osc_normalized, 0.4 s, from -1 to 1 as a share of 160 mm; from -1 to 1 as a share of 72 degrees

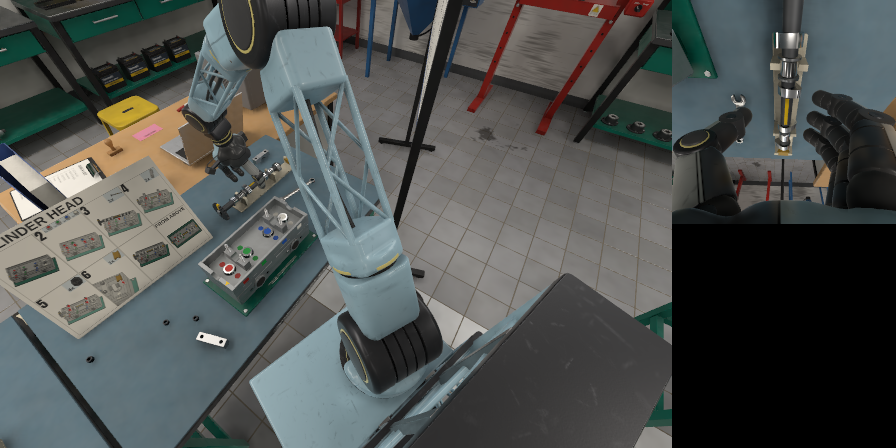R 759 -48 98, 5 -21 -98, 96 29 -1, 75, tips 0 -56 176, 30 45 178, 0 42 178, -30 41 178. Base. Camera -1 158 779, 48 -37 -79, -61 -79 0

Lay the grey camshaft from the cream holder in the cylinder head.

[-0.001, 0.000, -0.008, 0.000, 0.000, 0.000, 0.29, 0.000, 0.077, 0.000, 0.000, -0.023, 0.000, 0.000, 0.001, 0.000, 0.000, 0.001, 0.000, 0.000, 0.000, 0.000]
